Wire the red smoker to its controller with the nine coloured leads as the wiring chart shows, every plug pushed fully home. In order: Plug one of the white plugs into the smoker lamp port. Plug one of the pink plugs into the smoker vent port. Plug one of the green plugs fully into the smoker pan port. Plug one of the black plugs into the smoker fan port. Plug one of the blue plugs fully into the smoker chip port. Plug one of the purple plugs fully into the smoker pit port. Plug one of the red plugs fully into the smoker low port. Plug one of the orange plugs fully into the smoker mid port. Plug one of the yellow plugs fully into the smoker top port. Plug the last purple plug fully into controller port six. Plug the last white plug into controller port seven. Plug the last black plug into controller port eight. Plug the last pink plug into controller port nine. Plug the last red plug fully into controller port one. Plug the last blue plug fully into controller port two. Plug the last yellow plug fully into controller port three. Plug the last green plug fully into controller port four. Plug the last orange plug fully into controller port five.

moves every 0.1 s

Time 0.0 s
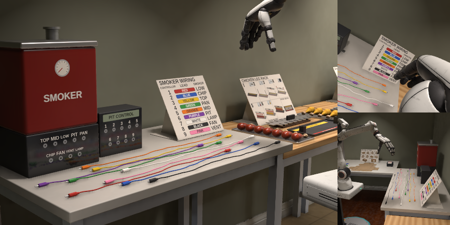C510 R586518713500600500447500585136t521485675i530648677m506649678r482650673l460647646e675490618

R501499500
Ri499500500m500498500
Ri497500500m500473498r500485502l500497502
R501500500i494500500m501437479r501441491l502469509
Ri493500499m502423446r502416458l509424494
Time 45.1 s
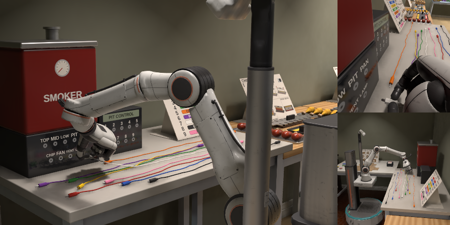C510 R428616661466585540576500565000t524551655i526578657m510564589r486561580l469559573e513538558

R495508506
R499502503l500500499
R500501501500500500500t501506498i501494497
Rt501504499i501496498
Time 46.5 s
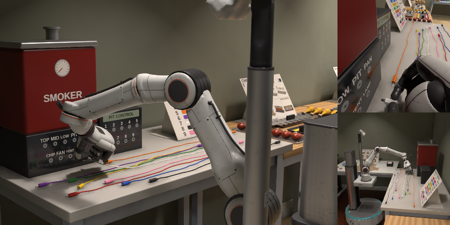C510 R427618663466585540576500565000t524551655i526578657m509564591r486561581l469558574e511539560

R498498505500499499500
R496498509499499499500
R494497512498499499500
R494498512499499499500
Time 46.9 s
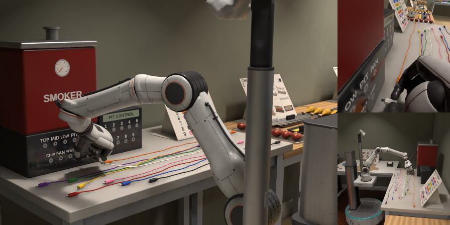C510 R425617666467586538575500566000t524551655i526578657m509564591r486561581l469558574e509542562

R494498510
R496498506
R497498504
R499499502
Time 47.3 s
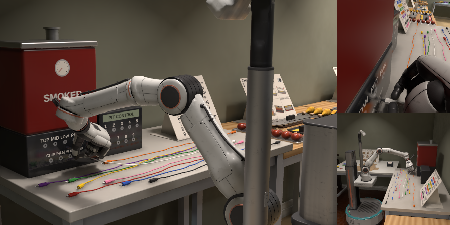C510 R423617670467587537575500567000t524551655i526578657m509564591r486561581l469558574e506544564

R499499502m500499501
hold
hold
Rt501505498i501495497
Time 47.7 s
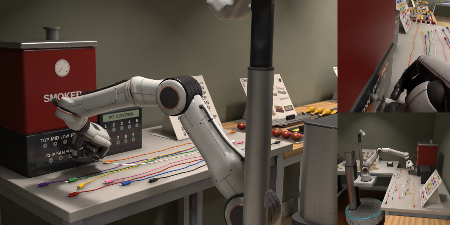C510 R422617670467587538575499567000t524551655i526578657m509563591r486561581l469558574e506544565

Rt501506498i501494497m500501499r500500499l500501499
Rt501509496i501492495l500501500
R500499501t502515493i502486492m500500501r500499501l501500501
R499499502t503523488i504479487m500500501r500500501
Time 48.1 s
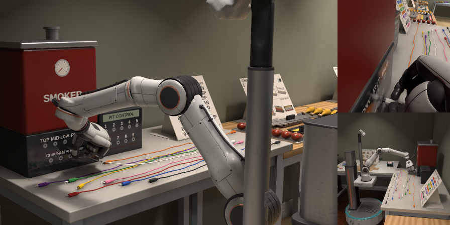C510 R422617670467587538574499567000t524551655i526578657m509564591r486561581l469559573e506544565

R499498503t504524487i505478485m501500500r500500499l501500500
R499498503t504524487i505477485m500501498
R500498503l500501499
hold
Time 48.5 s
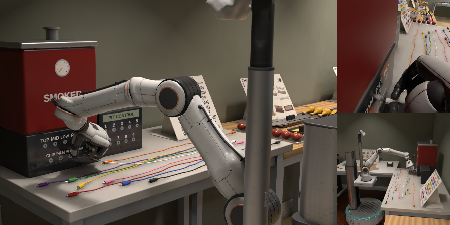C510 R422617671467587538574499567000t523552655i526578657m509564590r486561580l469559573e505545565

Rr499501499l500500499
hold
hold
hold
R500498503
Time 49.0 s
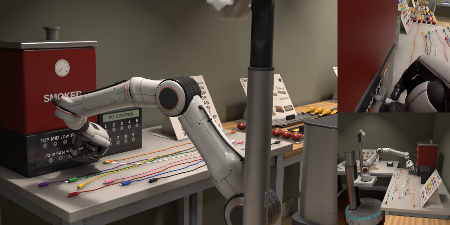C510 R422617671467587538574499567000t523552655i526577657m509564589r485561580l468559572e505545565

R498498504
R497498504
R497498504
R497499505
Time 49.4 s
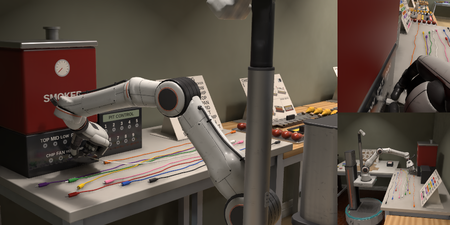C510 R421616671467587538574499567000t522552655i526578657m509564589r485561580l468559572e505546565

R497499505
R498499505
R499499504
hold
hold
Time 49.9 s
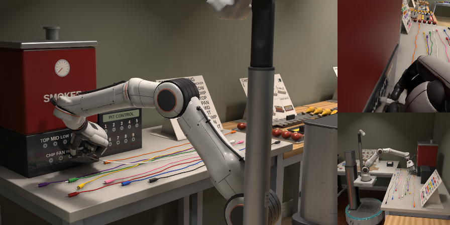C510 R420616672467587538574499567000t522552655i526578657m509564589r485561580l468559572e504546566

R500498502t503513494i502488493
R502498501t500501500i500499500
Rt500499500i500501500
R502498500499500500500t500498500i500502500
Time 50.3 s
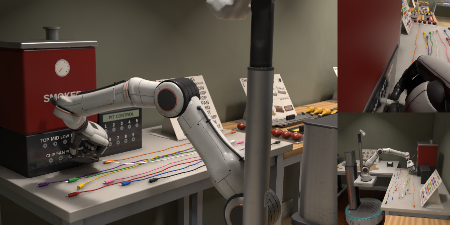C510 R420616672467586538574499567000t521550655i526578658m509564589r485561580l468559572e504546566

R504496498t501498500i500503500
R506491496t501497500i500503500
R510482491t501495499i499507499m500498506r500497504l501498504
R514476486t501497499m500499508r500498504
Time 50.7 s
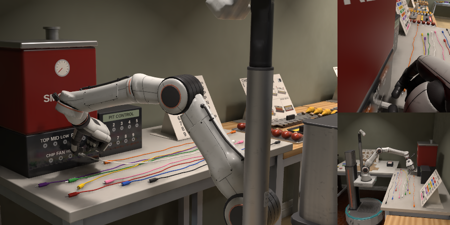C510 R423611669467587537574500567005t522546654i526584657m509563593r485559582l469558574e507543564

R521471478500498500500t502500500m500500508r500497509l501497508
R527473473500495500500i500501500m500501506r500500506l501500505
R527483474499487500500m500501505r500499504l501499503
R523496477498479500500m500500503r500500503l501500502
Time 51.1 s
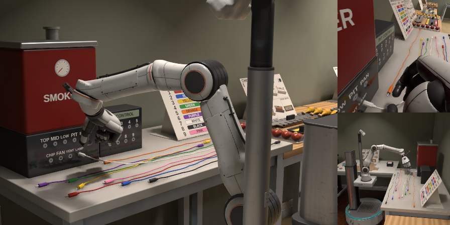C510 R433602658461587532564500577006t524547655i525587657m509563601r485558589l469556580e521533554

R520503480498475500500m500500503r500500503l500500502
R517504481498475500500r500500503l501500502
R517505482498475500500m500500503r500500503l501500502
R516505483498474500500m500499502r500499502l501500502
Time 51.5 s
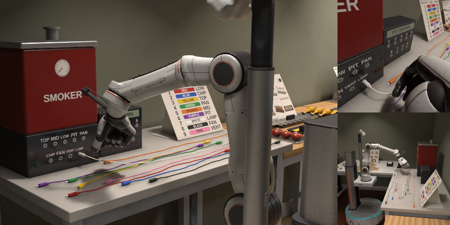C510 R440605649453587513530502595006t524547655i525587657m509563604r486558593l470556583e539527544

R515504485498477501500m500499502l500500502
R513502487499480501500
R512502488499481501500
R511502489499483501500
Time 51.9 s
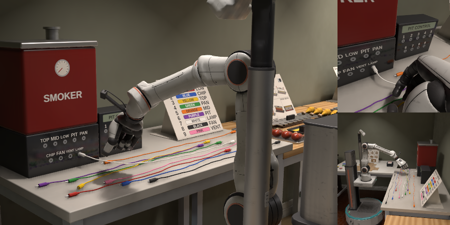C510 R445607642450587497500503600005t524547655i525587657m509562605r486557594l469556585e548525538

R509502491499485500500
R509503491499485500500
R509503491498484501500
R509503491498484501500
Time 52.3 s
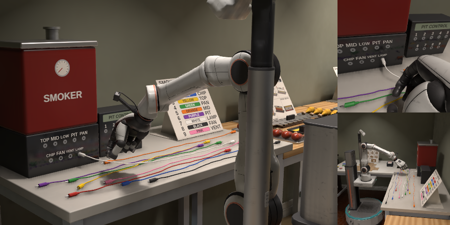C510 R448609637452587485477504597005t524547655i525587657m509562605r486557594l469556585e550525536

R508503490499485500500
R509503489499483500500
R510504487498480501500
R510505486498478501500
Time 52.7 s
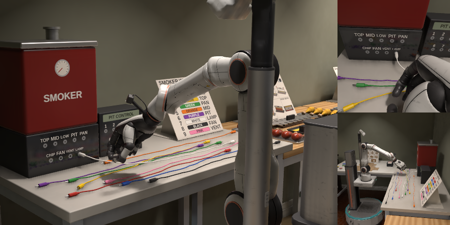C510 R452610631458586472451505587005t524547655i525587657m509562605r486557594l469556585e550525538

R510508486498477501500
R507513488498478501500
R499522495498485501500
R494527501498492500500
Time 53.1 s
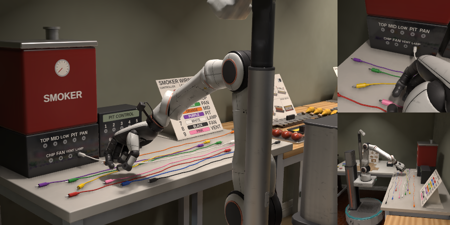C510 R454618627467586461430506571005t524547655i525587657m509562605r486557594l469556585e546526545

R494520503
R496511502
R499504500
hold
